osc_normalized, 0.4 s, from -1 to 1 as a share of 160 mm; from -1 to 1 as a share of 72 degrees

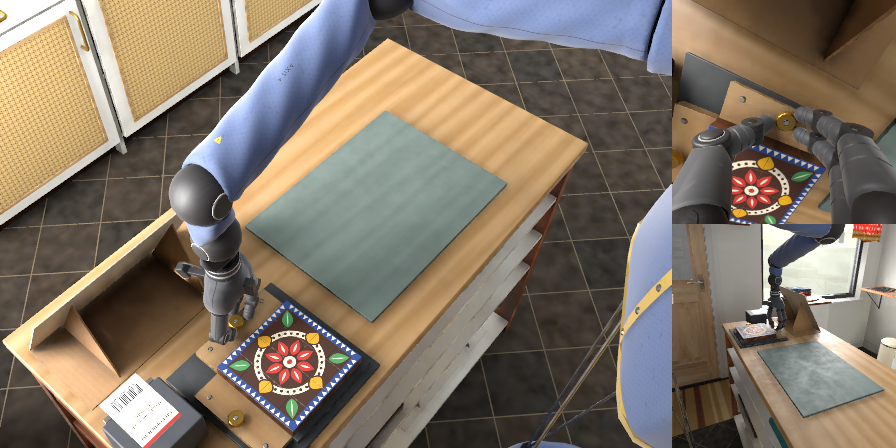R 764 33 49, 0 -3 -100, 0 -100 3, 25, tips 0 -25 177, 15 23 178, -15 23 178. Base. Camera 396 609 1189, 18 -58 -79, -95 -31 1

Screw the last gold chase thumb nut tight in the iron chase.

[-0.051, -0.001, 0.350, 0.007, -0.003, -0.001, 0.52, 0.000, -0.055, 0.000, 0.000, 0.053, 0.000, 0.000, 0.048, 0.000, 0.000, 0.000, 0.000]
